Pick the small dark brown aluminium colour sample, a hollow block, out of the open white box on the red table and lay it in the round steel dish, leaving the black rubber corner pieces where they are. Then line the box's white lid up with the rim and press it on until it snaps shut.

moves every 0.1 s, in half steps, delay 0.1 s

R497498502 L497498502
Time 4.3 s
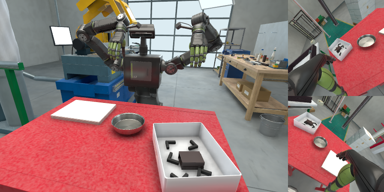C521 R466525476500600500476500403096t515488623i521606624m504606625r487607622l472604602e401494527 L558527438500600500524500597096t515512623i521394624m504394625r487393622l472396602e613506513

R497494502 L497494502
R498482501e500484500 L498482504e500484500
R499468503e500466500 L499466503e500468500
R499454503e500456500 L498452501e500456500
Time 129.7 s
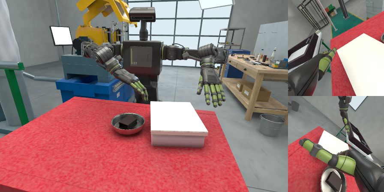C521 R487563415510599496594489467081t623519542i522610623m504619624r486616619l463622587e419517487 L563563407491600501502499600028t557397575i527360601m504347602r482356598l460379588e616524491

R476482527 L458512524489504497500t501501500
R463474540 L439518535481506495500t501500500l500498497
R455470546 L426524544478506494500t499500500
R453466550e446474531 L421528547476508495500t499499500i500497496
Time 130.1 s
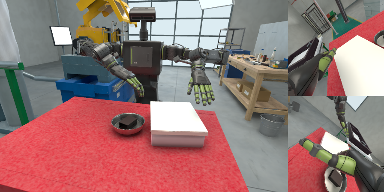C521 R481559421510599496594489467081t623519542i522610623m504619624r486616619l463622587e411515491 L553566412494599491505510599029t557397575i527360601m504347602r482355597l461378587e616526491

R454468549 L422530545476508495500l499498498
R456468548 L425534543476508495500
R456468548 L436538537479508496500l499498497e475522473
R454468549 L457544525e481518479
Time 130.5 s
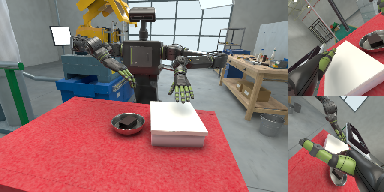C521 R471552432510599496594489467081t623519542i522610623m504619624r486616619l463622587e399510499 L537573421496596474512527596028t556396575i526360601m504347602r482355597l460377585e614530488

R457468545 L477546513l500500499
R466474538 L491540505l500501501
R478482526 L498526501
R489492513 L503512501
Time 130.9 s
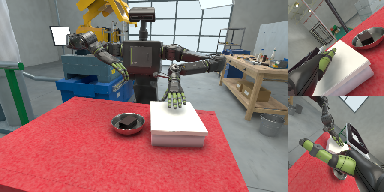C521 R463546440510599496594489467081t623519542i522610623m504619624r486616619l463622587e390508507 L533583423496596471513529595028t556396575i526360601m504347602r482355597l460377585e611534485

hold
hold
R499498503
hold
hold
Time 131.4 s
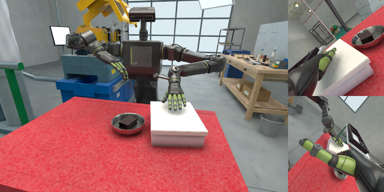C521 R462546441510599496594489467081t623519542i522610623m504619624r486616619l463622587e389507509 L533584423496596471513529595028t556396575i526360601m504347602r482355597l460377585e611535485

R496498505
R494500506 L500496500
hold
L499496503
hold
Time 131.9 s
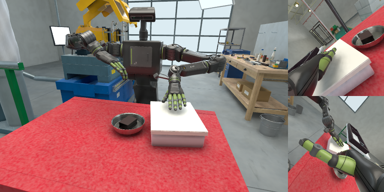C521 R462546441510599496594489467081t623519542i522610623m504619624r486616619l463622587e388508509 L533584423496596471513529595028t556396575i526360601m504347602r482355597l460377585e611534485

hold
L499500503
L499504503
L499508503
L498510501
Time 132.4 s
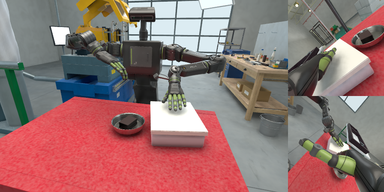C521 R462546441510599496594489467081t623519542i522610623m504619624r486616619l463622587e388508509 L533584423496596471513529595028t556396575i526360601m504347602r482355597l460377585e611535485

L498510501
L499508503
L499508503
L499510503
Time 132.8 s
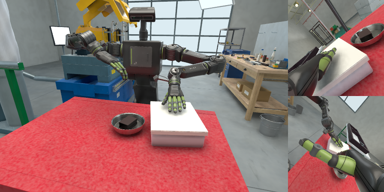C521 R462546441510599496594489467081t623519542i522610623m504619624r486616619l463622587e388508509 L533587423496596471513529595028t556396575i526360601m504347602r482355597l460377585e611536485

L499510503
L499510503
L499510503
L499496503i500498497
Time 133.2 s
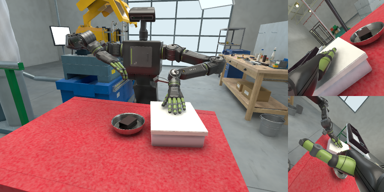C521 R462546441510599496594489467081t623519542i522610623m504619624r486616619l463622587e388508509 L533589423496595470513530595029t556396575i526358599m504346601r482355597l460377585e611537485

hold
Li501498497
hold
Li501498496
Li501498496
L498500501i500498495
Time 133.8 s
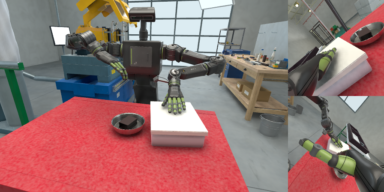C521 R462546441510599496594489467081t623519542i522610623m504619624r486616619l463622587e388508509 L533588423496596471513529595029t556396575i527358599m504346602r482355597l460377585e611537485

L498506501
L499510503i500499498
L499512503i500500501
L499516503i500502503m501502503r500501501
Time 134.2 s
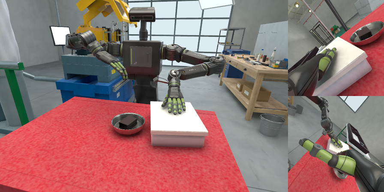C521 R462546441510599496594489467081t623519542i522610623m504619624r486616619l463622587e388508509 L533589423496596471513530595031t556396575i527356595m504345600r482354596l460377585e610537485

L499518503502500499500i500501501r500502502
L501520502i500502502m501504505r500502503
L501524502i500501502m501505506
L499526503m501506507r500503504
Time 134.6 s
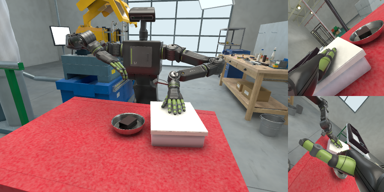C521 R462546441510599496594489467081t623519542i522610623m504619624r486616619l463622587e388508509 L533591423496595468513532594033t556396575i527354593m504343598r482353594l460377585e610538485

L499528503i500503504m501507508
L501530502i500505506m501508509r500504505
L502532503i500506507r500505506l501501501
L502532503r500506507
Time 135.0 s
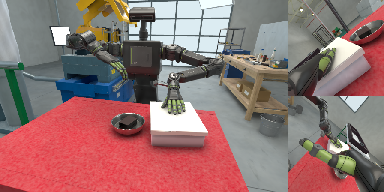C521 R462546442510599496594489467081t623519542i522610623m504619624r486616619l463622587e388508509 L533592422496594465513535593033t556396574i527353592m504343597r482352593l460376584e610540485

L502530503i500506508r500506508l501502502
Li500507508m502508510r501507508
Lm502509510r501509510
Lt500501501i501507508m502510511
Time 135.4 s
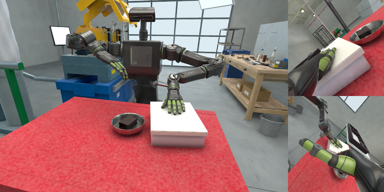C521 R462546442510599496594489467081t623519542i522610623m504619624r486616619l463622587e388508509 L533593422496593464513537592033t556396574i527353593m504343597r482352594l460377584e610540485

L503528505i500509510m502511512r501509510l501502503
L503524505i500509510
L501520506t499500501i500509510r501509510
L501520506t500500501i500509510m501511512r500509509
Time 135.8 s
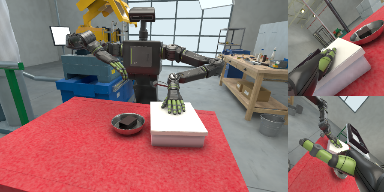C521 R461546442510599496594489467081t623519542i522610623m504619624r486616619l463622587e388508509 L533592422496593463513537592032t556396574i527355595m504344599r482353595l460377585e610540485

L503520501t500499500i500509510m501512512
L503520489i500509509m501511512r500509508
L501520474515498498500m502511511l499499499
L501518458518496499500l499499498
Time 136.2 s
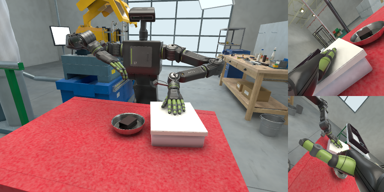C521 R461546442510599496594489467081t623519542i522610623m504619624r486616619l463622587e388508509 L533591421496593464513536592029t555396575i527358598m504347602r482357599l461379587e610540485

L503520445518496499500r500505505
L506520441i499505505m501508508r500504505
L507520443515496498500i499504504m500507507
L508518445r500503504
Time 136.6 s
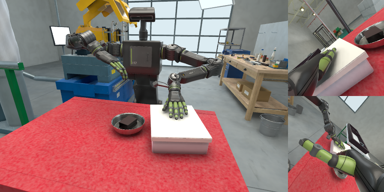C521 R461546442510599496594489467081t623519542i522610623m504619624r486616619l463622587e388508509 L532590410496593465511536593027t555396575i528359600m505349604r483358600l460378585e606540481

L507516443513496499500i498503503m500506507r499503503
L507516443513496499500m500506506r499504504
L505514444513496499500i498502502
L503514445512494500500m500508508r500503503
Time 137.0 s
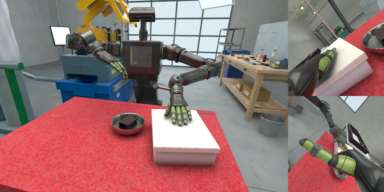C521 R461546442510599496594489467081t623519542i522610623m504619624r486616619l463622587e388508509 L533590398498594466509534593028t555396575i527359599m505348604r483358600l460378585e602540477

L503514445i499501502m500505505
L503512445512496500500i499501501r500502502
L506512446i499501501r500502501
L505512444510496501500m500505505r500501501
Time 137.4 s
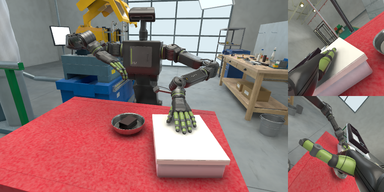C521 R461546441510599496594489467081t623519542i522610623m504619624r486616619l463622587e388508509 L533590385498594467507533594028t555396575i527358599m505348603r482357600l460378585e595541472

L505512451i499501501
L503512461507496501500i499500501r500502502
L502512476m500505505r500501501
L503510489i500501500
